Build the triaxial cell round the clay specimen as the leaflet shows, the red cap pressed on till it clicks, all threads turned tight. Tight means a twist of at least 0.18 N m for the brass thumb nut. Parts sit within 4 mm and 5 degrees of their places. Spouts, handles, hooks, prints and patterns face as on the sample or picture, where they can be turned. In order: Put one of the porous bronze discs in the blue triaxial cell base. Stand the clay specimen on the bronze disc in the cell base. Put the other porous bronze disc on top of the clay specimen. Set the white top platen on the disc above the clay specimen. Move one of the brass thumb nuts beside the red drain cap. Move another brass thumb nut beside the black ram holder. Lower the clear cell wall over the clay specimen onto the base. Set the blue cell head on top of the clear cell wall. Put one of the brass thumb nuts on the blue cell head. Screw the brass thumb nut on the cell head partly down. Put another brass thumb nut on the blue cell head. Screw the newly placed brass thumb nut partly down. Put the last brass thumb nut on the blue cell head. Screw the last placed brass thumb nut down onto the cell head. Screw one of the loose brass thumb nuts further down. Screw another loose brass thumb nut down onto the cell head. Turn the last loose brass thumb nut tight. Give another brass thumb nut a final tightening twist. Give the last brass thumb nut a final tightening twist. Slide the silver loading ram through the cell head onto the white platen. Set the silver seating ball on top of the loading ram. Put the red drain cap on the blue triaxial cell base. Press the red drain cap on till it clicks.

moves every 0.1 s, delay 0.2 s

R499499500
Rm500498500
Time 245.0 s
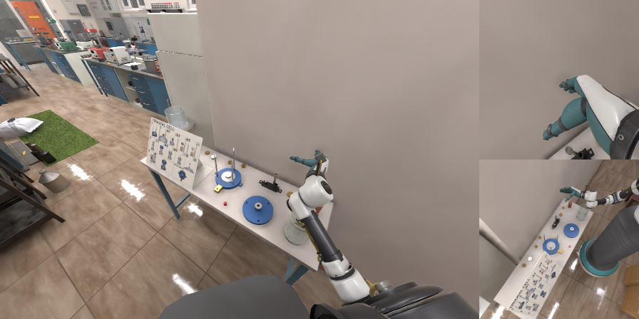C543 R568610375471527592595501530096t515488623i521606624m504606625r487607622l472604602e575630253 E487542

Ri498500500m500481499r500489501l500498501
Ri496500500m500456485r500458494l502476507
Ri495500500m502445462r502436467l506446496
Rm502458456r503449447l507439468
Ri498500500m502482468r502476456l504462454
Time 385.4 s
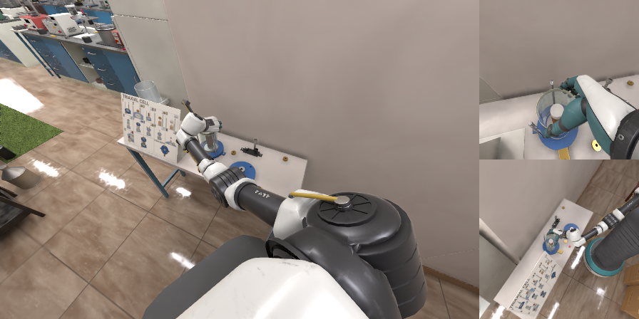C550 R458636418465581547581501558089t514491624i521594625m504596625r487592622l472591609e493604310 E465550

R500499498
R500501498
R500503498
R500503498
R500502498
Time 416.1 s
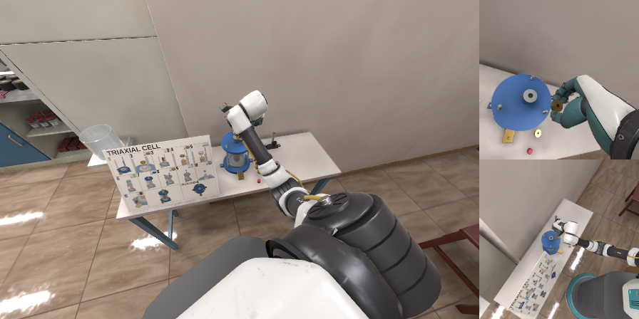C550 R512618390501600500512500599021t515527624i524563625m506563625r490543556l478541551e541619311 E465550

hold
hold
R496497498
Rt502509498i499496499m500496499
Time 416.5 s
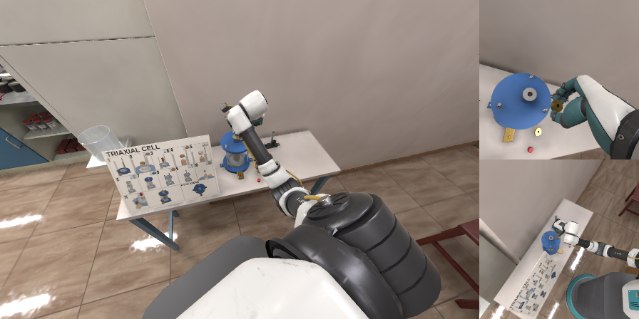C550 R511618389501600500512500599021t515527624i524563625m506563625r490543556l478541551e539619310 E465550

hold
hold
hold
hold
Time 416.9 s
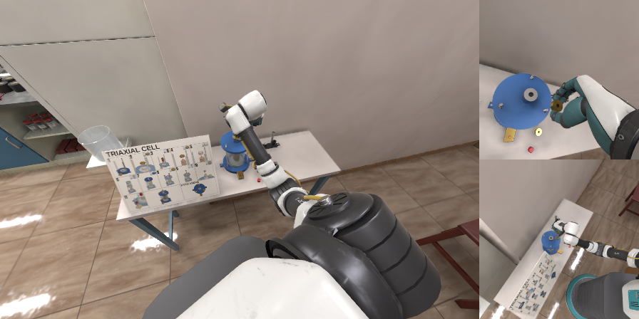C550 R510618389501600500512500599021t516527624i524563625m506563625r490543556l478541551e539619310 E465550

hold
R498505497500497499500
R498512496500495499500
R498518497500495499500
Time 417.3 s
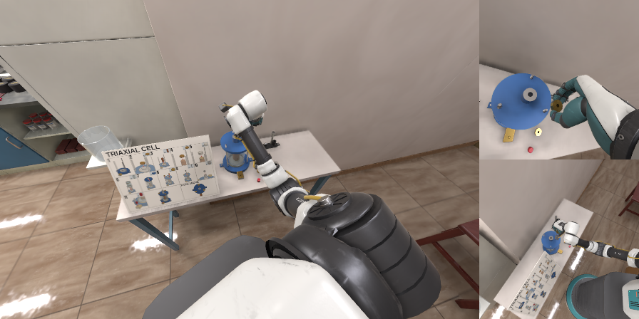C550 R511618389501600500512500599021t516527624i524563625m506563625r490543556l478541551e538619310 E465550

R500517498t500509498
R500512499
hold
R499499499
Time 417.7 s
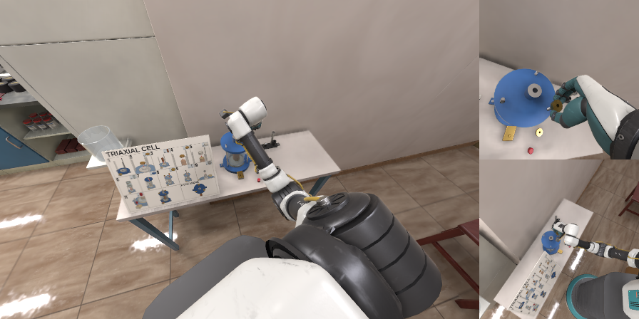C550 R510624389502600500507500600021t516527624i524563625m506563625r490543556l478541551e541621307 E465550

hold
hold
hold
R499499498501500501500
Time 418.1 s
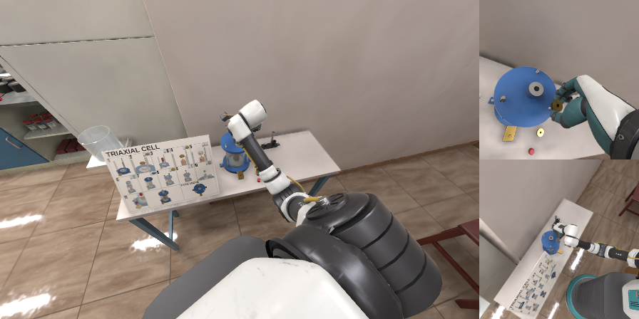C550 R510626389502600500507500600021t515527624i524563625m506563625r490543556l478541551e541621306 E465550

R499501498
R499503498
R499504499
R499504499
R500504499
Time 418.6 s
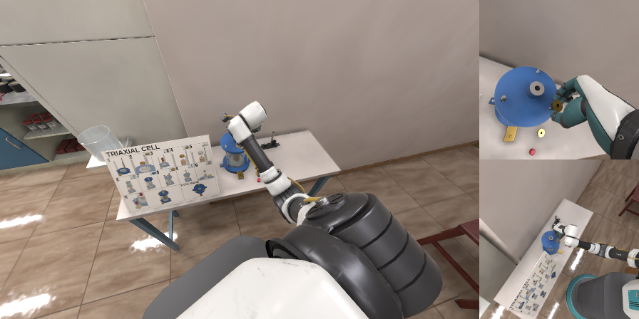C550 R510627388501600501507499600021t515527624i524563625m506563625r490543556l478541551e541622305 E465550

R500505498
R500505498
R499505499
R499503499
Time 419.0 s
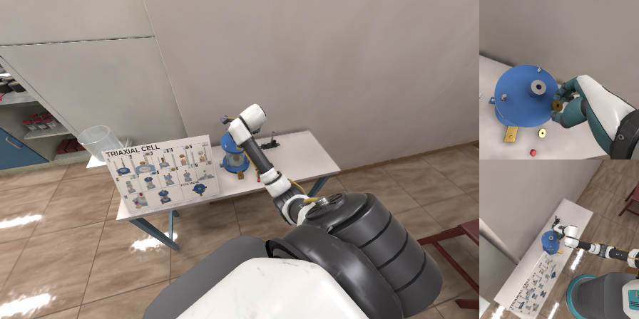C550 R510629389501600501507499600021t515527624i524563625m506563625r490543556l478541551e542622304 E465550

hold
R499498499t500510497i499495498m500494498
R499498499t500510498
hold
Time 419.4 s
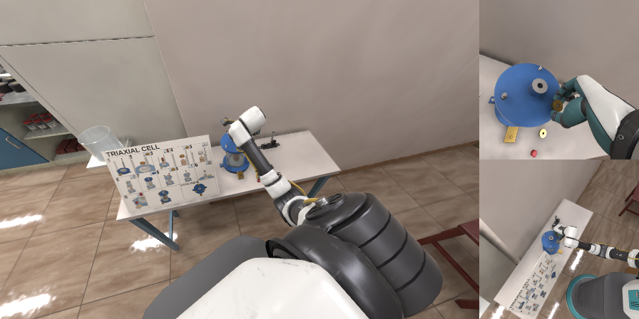C550 R510631389501600501507499600021t515527624i524563625m506563625r490543556l478541551e542623303 E465550

Ri499495499
hold
hold
R499499498500518500500t500507498i500497499m500496499
R499499499500537500500t500502500i500499500m500499500
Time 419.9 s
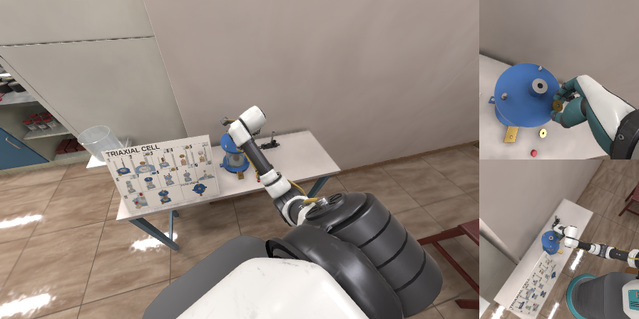C550 R510631389501600501507499600021t515527624i523563625m506563625r490543556l478541551e542623303 E465550

R498499499500549500500t500499500i500501500m500501500
R499499498500544499500t500496500i500503500m500503500
R499499498500510499500t501495500i500505500m500504500
R501499498500470499500t500497500
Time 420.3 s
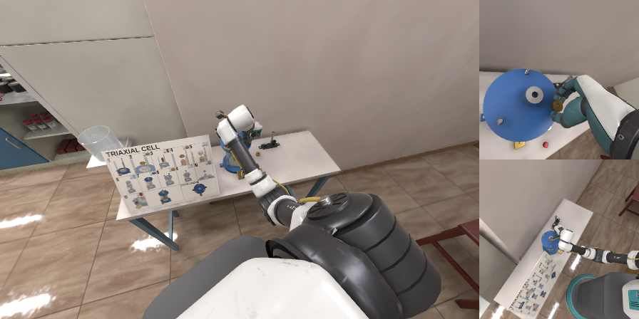C550 R510630389501600500550499586023t514526624i524564625m506565626r490543556l478541551e529623304 E465550

R502498499500445500500
R502497498500439500500i500502500m500502500r500499501l500499501
R500497499500440500500r500499502l501498503
R498498499500441501500t500503500i500497500m500497500r500497510l501498509
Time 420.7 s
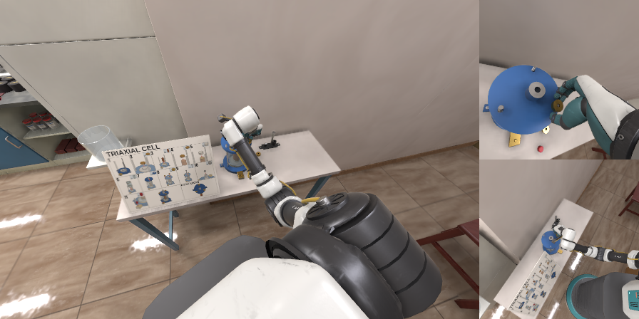C550 R511631389502600500518500598031t515523624i524568625m506569626r490543556l478541551e535623303 E465550

R498497499500442501500t500506500i500495500m500495500r500498509
R498498498500442501500l500500505
R499497498m500497499
R499497499500505502500t501511497i499494498m500494497r500501498l500500498
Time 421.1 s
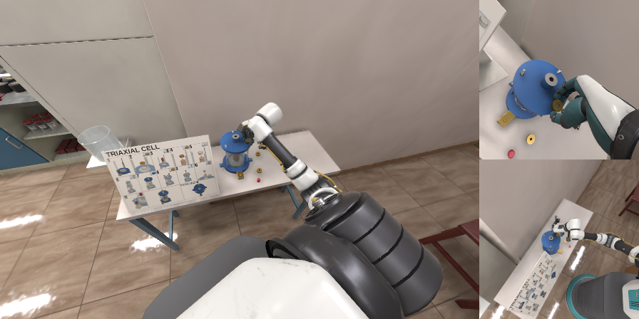C550 R510631389502600501444500583025t515526624i524566626m506566626r490540565l479539559e563614307 E465550

R498498499500539501500t501516495i499492497m500492496r500500497
R498498499501555500500t501513496i499493498m500494498l501500497
R498497499501558500500t501513496i499493498m500494498r500500497
R498497499500559500500t502514496i499492498m500493498r500500497l501501497
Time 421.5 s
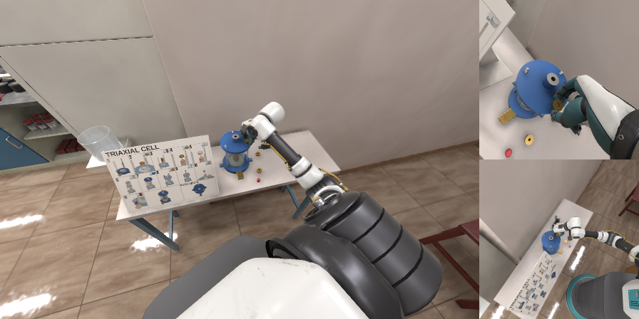C550 R510631388501600501452500588020t514529624i524564625m506564624r490540563l479539558e566612307 E465550

R498497500500560500500t502511497i499494498m500494498r500500498l500500498
R498497499500562499500t501504499i500498499m500498499r500500501l500500501
R498497499500555499500t500499500i500501500m500501500
R498497499500517499500t500497500i500504500m500503500r500500502
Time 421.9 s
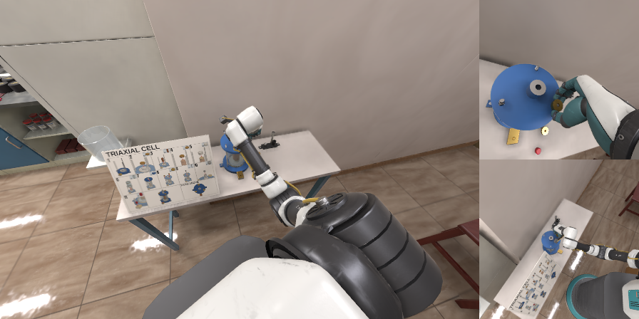C550 R510631389500600500527500596020t514528624i524564625m506564625r490540561l479540555e539623303 E465550

R499497499500475499500t501496500i500504500m500503500
R501498498500446499500
R502497498501440500500t501499500
R501498499500441501500m500502500
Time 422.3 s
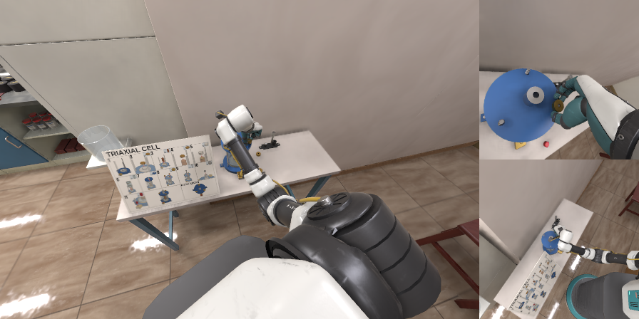C550 R510631388501600500536500593028t514525624i524568625m506568625r490540563l479539557e529623304 E465550

R499498499500442501500t501501500i499499500m500498500r500500503l500500503
R498498499500442501500t501504500i499496500m500496500
R498497499500443501500
R499497499500466501500i500497500
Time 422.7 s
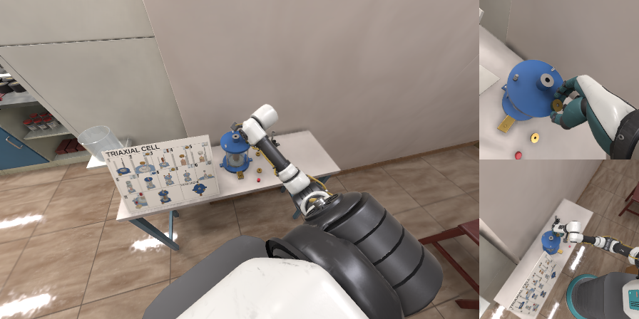C550 R510631389502600501460500592028t515525624i524569625m506568625r490540564l479539558e557618305 E465550

R499497499500505501500t500505499m500497499
R498498499500539501500t501519494i499492498m500490496r500501498l500500498
R498498499500554500500t502531488i498486495m499485493r500500497l501500497
R498497500500558500500t503528490i498488496
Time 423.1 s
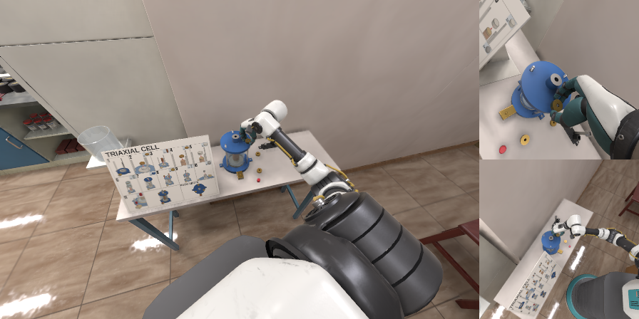C550 R510631388501600501437500578023t515528624i524565625m506565625r490540566l479539560e570609309 E465550

R499497500500560500500t503526491i498488496m499485494r500500497l501501497
R499497500500561499500t502519494i499492497m500489496l500500498
R499497500500561499500t500506498i500497499m500497499r500501500l500500501
R499497499500555499500t500499500i500501500m500502500r500500502
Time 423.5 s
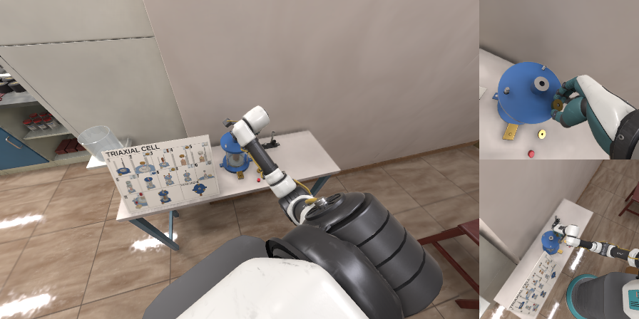C550 R510631388500600500508500600019t515530624i523564625m505564625r490540562l479540556e546622304 E465550

R499497499500518499500t500497500i500503500m500504500
R499498499500475499500t500497500i500503500
R501498499501447499500
R502498498501440500500i500502500m500502500
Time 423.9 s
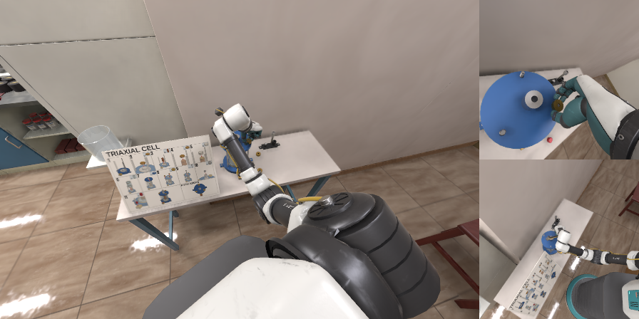C550 R510631388501600500552500585025t514527624i524566625m505568625r491540563l479540557e526622304 E465550

R501497498500440500500r500500501l500500501
R499498499500441500500t500499501i500500501m501498500r499500503l500499502
R498498499500443501500i500497501m501495500
R498498499500442501500
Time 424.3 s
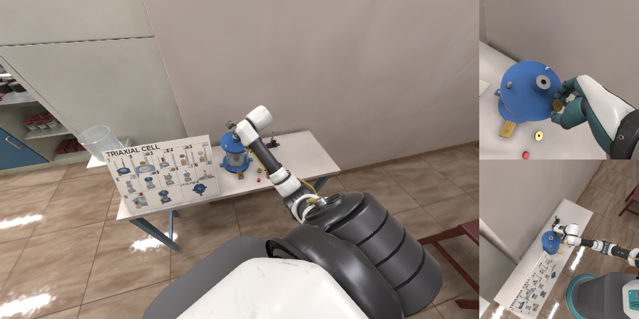C550 R510631389502600501478500598029t515525624i524568625m505570625r491540564l479540558e550621304 E465550

R499497499500465501500t500506499i500498499m500498499
R499497499500505501500t501518496i499494498m500494498r500500498l500501498
R499499499500540501500t502524493i499490497m499491496r500500497l501500497
R498498499500555501500t502525492i499490497m499490496l501501497
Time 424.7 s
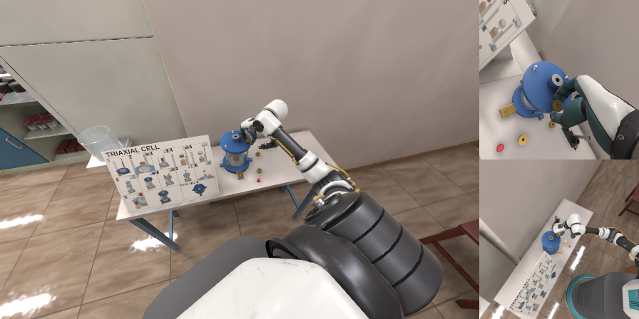C550 R510631388501600502428500569024t515526624i524565625m506565625r490540566l479539559e570608309 E465550

R498498500500559500500t503521493i499492498r500500497l501501497
R498498501500560500500t502518494m500491497r500500497
R499498500500561499500t502513497i499495499m500494498r500500498
R499498500500562499500t500505499i500498499m500498499r500500501l500499501
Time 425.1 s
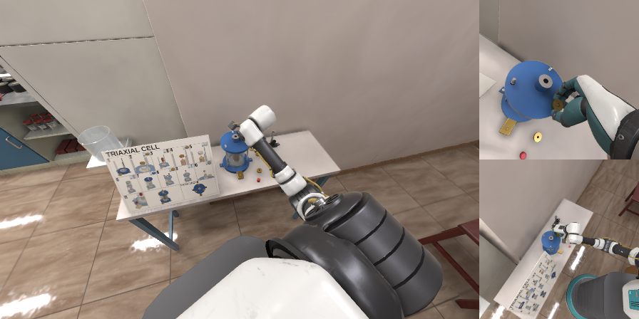C550 R510631388500600501488499599019t515530624i524563625m506564625r490540562l479540556e554619304 E465550

R499498499500555499500t500499500i500501500m500501500r500500502
R499498499500518499500t500497500i500503500m500503500
R500498499500475499500t501496500i500504500m500504500
R501498499500447499500
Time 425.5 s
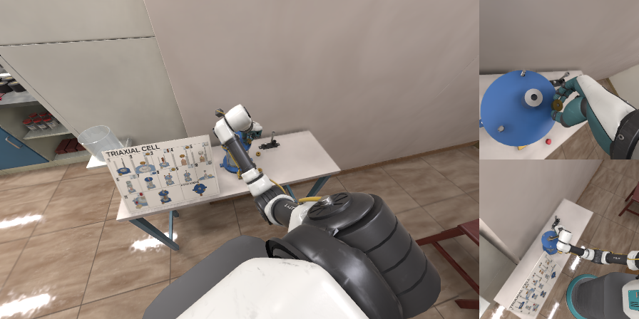C550 R510631388501600500558499582023t514528624i524565625m506566625r490540563l479539556e527622304 E465550

R501497498500440500500r500500501l500500501
R500498498500440500500t500499500i500501500
R499498499500441501500t500503500i500500501m500499501r500500503l500500503
R498498499500442501500t500505500i500497501m500496501
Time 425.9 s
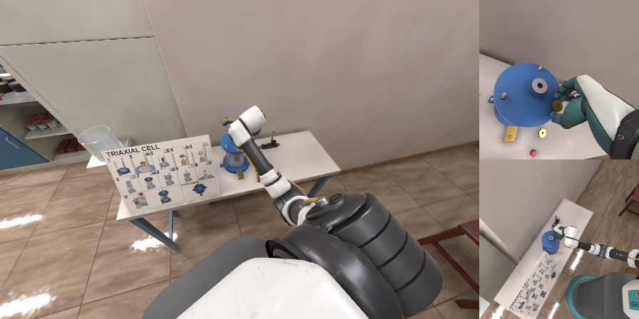C550 R510631389502600501497499600029t515525624i524568625m506570625r490540563l478539557e542623303 E465550

R499497499500443501500
R499497499500454501500t500504499i499499499m500499499
R500497500500475501500t501512496i499496498m500496497r500500498l501500498
R499498500500491501500t499502500i500499500m500497500r500501500l501500500
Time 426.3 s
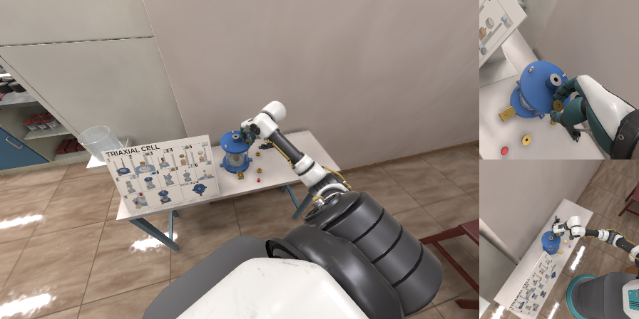C550 R510631388501600502430500571024t516527625i524566626m506567626r490540566l478539559e568610308 E465550

Rt499505499i500498500m500497500
Rt500515496i499493499m500493498r500500498l500500499
Rt502526491i498489497m500489495r500500497l500500497
Rt501521493i499492497m500491496
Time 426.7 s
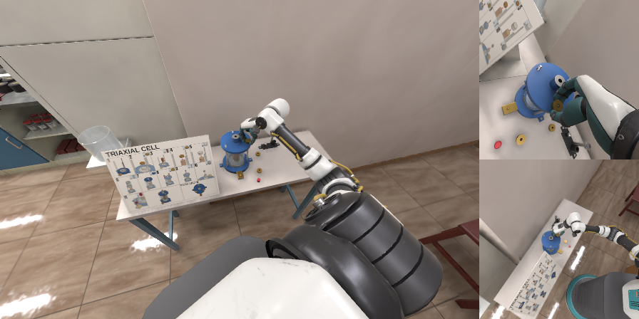C550 R510631388500600502420499560022t516528625i524564625m506566626r490541566l479539559e572605311 E465550

R499498500500512500500t500515496i499495499m500494498r500500497l501501497
R499498500500531500500t500512497i500497499m500495498r500500497
R499498500500549500500t500510497i499498499m500496498l501501498
R499498500500556500500t499507498i500498499m500497499r500500497l500500498
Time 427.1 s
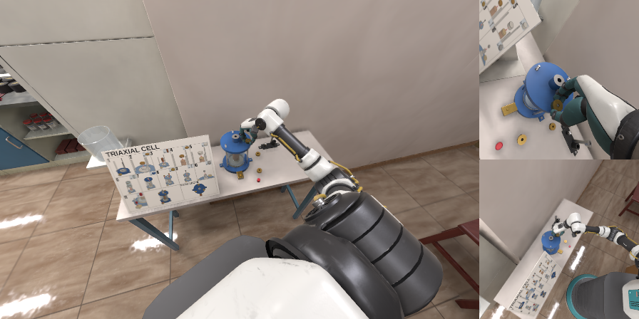C550 R510631388500600501426499567020t516529624i524563625m506565625r490541562l479540555e572606310 E465550

R498498500500559499500t499506498i499499499m500497499l500500498
R499498500500560499500t499508498i500498500r500501497
R499498500500561499500t500508498r500501499
R499498499500562499500t500503500i500499500m500499500r500500501
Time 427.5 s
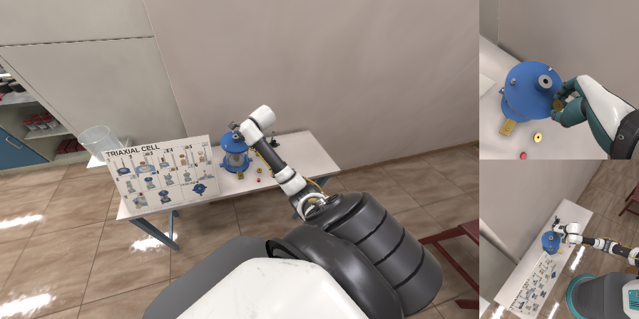C550 R510631389500600501488499599022t516528624i524564625m506566625r490540559l479540553e554619305 E465550

R499498499500559499500t500499500i500501500m500501500l500500501
R500498499500541499500t500497500i500504500m500503500
R501498500500515499500t501496500i500504500m500504500
R501499500500481499500t501497500
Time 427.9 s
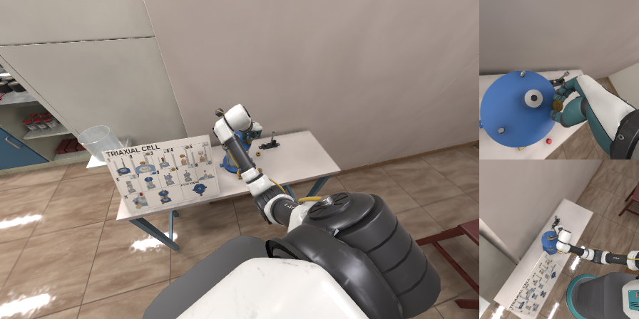C550 R510631389500600500561500579024t515527624i524565625m506567625r490541559l479540553e526622304 E465550

R501498499500456500500r500500501l500500501
R501498498500442500500t500499500i500501500
R500497498500440500500r500500502l500500502
R499498498500441500500
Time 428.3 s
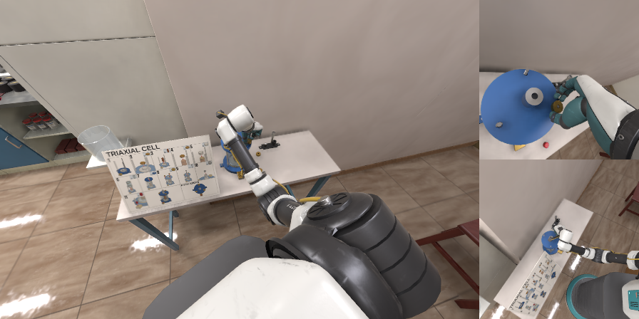C550 R511631389501600500536500593030t516524624i524568625m506570625r490541560l478540554e529622304 E465550

R499498498500441501500t498500500i500499500m500497500r500500506l501499505
R499498498500441501500i500496500m500495500
R499498498500442501500m500495500
R499497499500466501500t500510498i499497499m500496498r499500500
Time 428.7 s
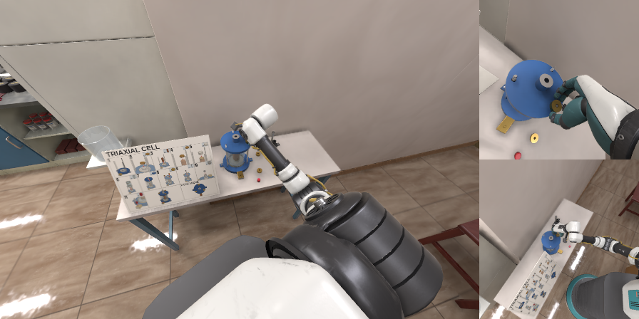C550 R511631389502600501460500592031t516523624i524568625m506569625r490540564l479539558e557618306 E465550

R499498499500505501500t500505500i500499500m500498500r499500500
R497498499500539501500t500503500i499500500
R497498499501554501500t501512497i499493499m500494499r500500499l500500499
R498498499500559500500t503526491i498487496m499488495r500500497l500500497
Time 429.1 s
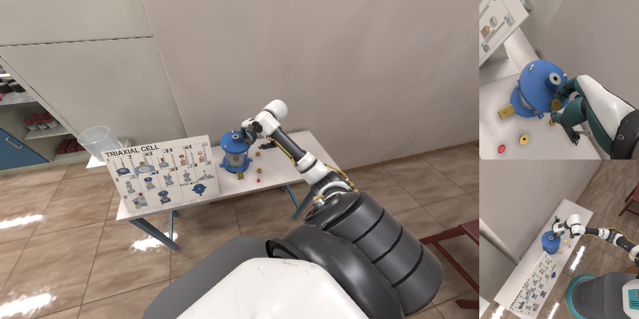C550 R510631389501600501437500578023t514527624i524566625m506564625r490540566l479539560e569608309 E465550

R498499500500559500500t504528489i498487495m499488494l501500497
R498498500500561500500t503519494i499492497m500493496l501500499
R498498500500561499500t501506499i500498500m500498500r500500501l500500501
R498498500500556499500t501498501i500502501m501502501r500500502l500500502
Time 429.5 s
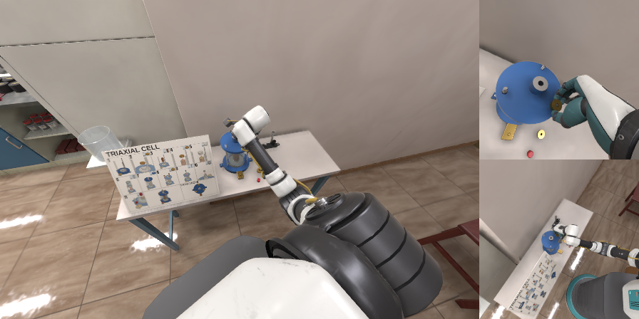C550 R511631389500600500507500600019t513528624i523563624m506561624r490540563l479539557e546622304 E465550

R498498500500517499500t501496501i500504501m500504501
R498498500500475499500t501496500i500505500m500505500l500500501
R500498500500446499500
R501498498501440500500
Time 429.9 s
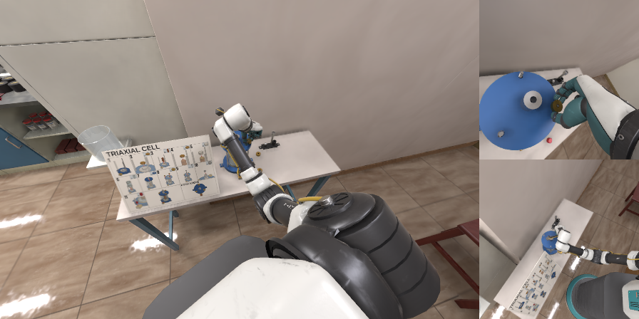C550 R511631389501600500552500585026t513525625i523566625m506565625r490540565l479539559e526622305 E465550

R501498498501440501500t501500500i500501500m500503500
R499498498500442501500t502504500i500499500m500498500r500500501l501500501
R498497498500443500500t501506500i500496500m500497500
R498498498500442500500t501505500
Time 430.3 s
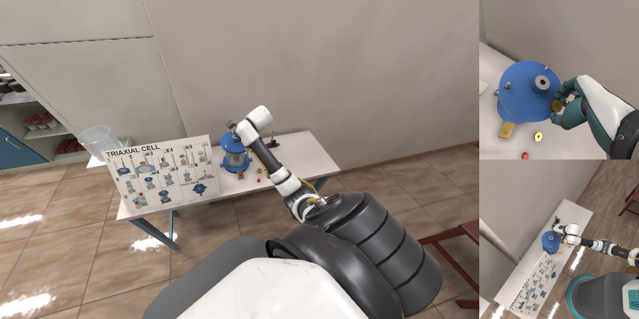C550 R511631389501600501478499598031t514523624i523569625m506568625r490540565l478539559e550621304 E465550

R499497499500465501500i501500500m500499500
R500498500500505502500t501513497i500496499m500496498r500500498l500500498
R499498500500539501500t502523492i499491497m500491496r500500497
R498498499500554500500t502523492m500491496l501500497
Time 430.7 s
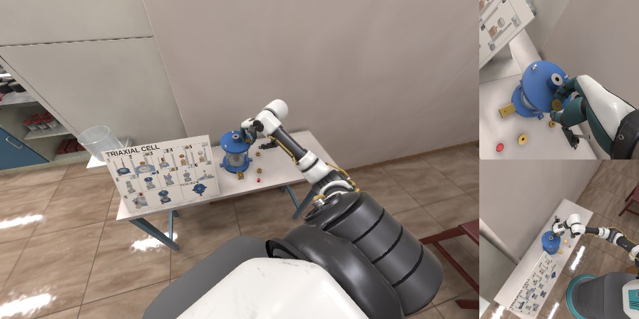C550 R510631389501600501428500570024t516527624i524566625m506565625r490540566l479539560e570607310 E465550

R497497500500558500500t503524492i498489497m500491497r500500497l501501497
R497498501500560500500t503522492r500500497
R497498501500561500500t503516495i499492498m500494498r500500498l500500499
R498497501500562499500t501506498i500498499m500499499r500500501l500499501
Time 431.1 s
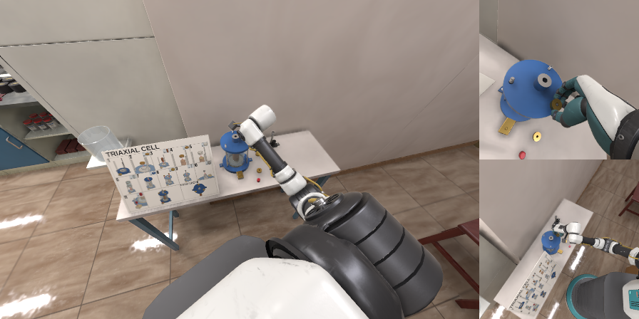C550 R510631389501600500488500599019t514530624i524565625m506562624r490540562l479540556e554619305 E465550

R498497501500559499500t501500500i500502500m500502500r500500502
R497497500500541499500t501498500i500505500m500504500
R498497500501519499500t502497500i500506500m500505500
Ri500504500
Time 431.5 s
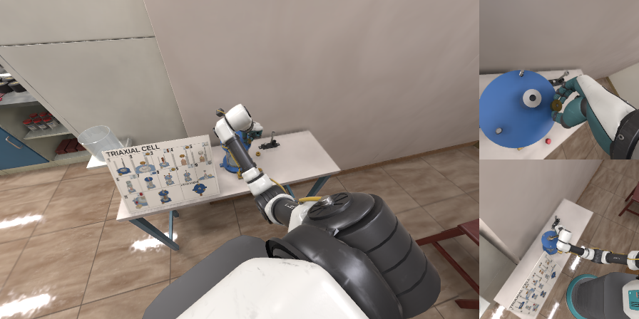C550 R511631389500600499561500580022t512527624i524565624m506563624r490540563l479539557e527622305 E465550

Ri500501500
Rm500501500
Rt502500499
Rt501500500
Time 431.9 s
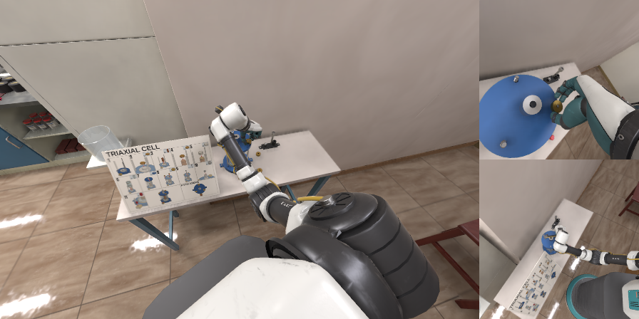C550 R511631389501600500567499574029t514524624i524569625m506568624r490540563l479539557e522621306 E465550

hold
R500499498
Rt500499500i500501500m500502500r500500501l500500501
Ri500502500m500503501r500500502l500500502
Rt500498501i500502501
Rr500500502
